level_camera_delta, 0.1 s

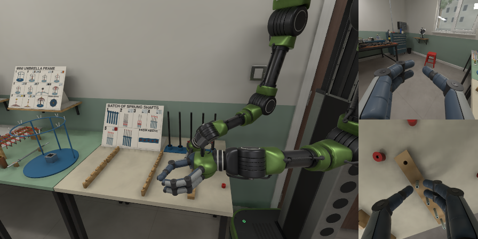R 68 596 741, 0 100 0, 82 0 -57, 20, tips 0 -19 146, 12 18 147, -12 18 146. L -40 320 347, -87 8 -48, -48 3 88, 16, tips 0 17 146, 12 -16 147, -12 -16 146. Base. Camera 1364, -1 40 92, 100 2 0

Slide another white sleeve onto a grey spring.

R499502501500501500492t500505500i500495500m500496500 L500500500500500500501t500500500i500500500m500501500 B500500500
